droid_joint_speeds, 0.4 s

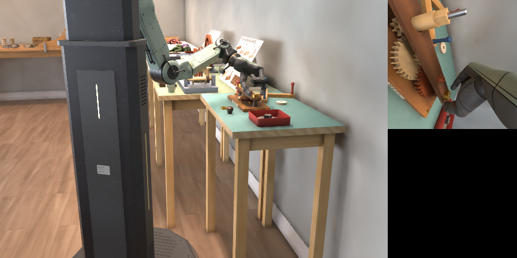R joints 31 18 90 -54 -92 11, 419 -424 881, -65 -27 -71, 39 -92 0, 22, tips 19 28 149, 20 85 150, 8 52 90, -13 48 80. Torso joints 650. Base. Camera -1243 -601 1216, 92 25 -29, 26 -97 -1

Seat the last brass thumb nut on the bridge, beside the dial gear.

[0.00, 0.00, -0.03, 0.00, 0.02, 0.03, 0.82, -0.001, 0.005, 0.000, 0.001, -0.005, -0.001, 0.000, 0.000, 0.000, 0.000, 0.000, 0.000, 0.000, 0.000, 0.000, 0.000]
